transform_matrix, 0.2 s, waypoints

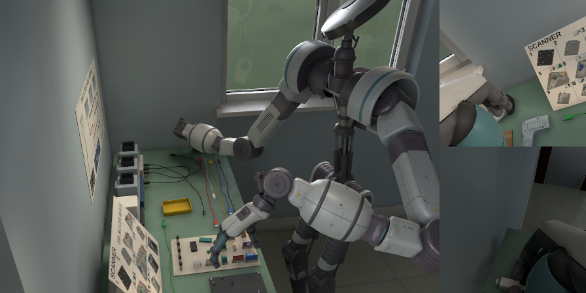R 196 -856 719, -12 -40 -91, -93 36 -4, 1, tips 24 41 133, 27 71 135, 9 54 92. L 604 273 1052, 0 0 -100, -100 0 0, 119, tips 21 14 152, 30 -130 154, 6 -130 154. Base. Camera 1069 1058 1911, -40 -78 -49, -89 46 1
right matrix: -0.343 -0.932 -0.117 0.196 -0.845 0.360 -0.395 -0.856 0.411 -0.037 -0.911 0.719; gripper: 0.001; thumb: 0.024 0.041 0.133; index: 0.027 0.071 0.135; middle: 0.009 0.054 0.092
left matrix: 0.000 -1.000 0.000 0.604 -1.000 0.000 0.000 0.273 0.000 0.000 -1.000 1.052; gripper: 0.119; thumb: 0.021 0.014 0.152; index: 0.030 -0.130 0.154; middle: 0.006 -0.130 0.154
base: 0.000 0.000 0.000

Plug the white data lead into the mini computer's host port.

right matrix: -0.343 -0.932 -0.117 0.195 -0.845 0.360 -0.395 -0.857 0.411 -0.036 -0.911 0.722; gripper: 0.000; thumb: 0.026 0.054 0.127; index: 0.030 0.059 0.128; middle: 0.009 0.053 0.089
left thumb: 0.021 0.013 0.152
